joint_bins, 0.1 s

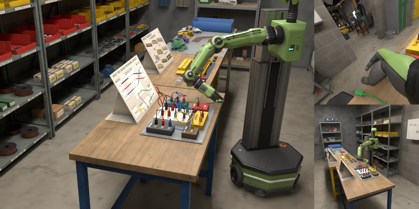R joints -50 85 49 84 116, 260 -544 858, -10 79 -61, 99 9 -5, 13, tips 15 27 125, 15 66 126, 6 44 74, -10 40 66. Torso joints 631. Base. Camera 2138 -1386 1676, -89 22 -40, 23 97 1

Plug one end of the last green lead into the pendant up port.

126 127 120 136 130 34 128 128 128 128 128 128 128 128 128 128 128 128 128 128 128 128
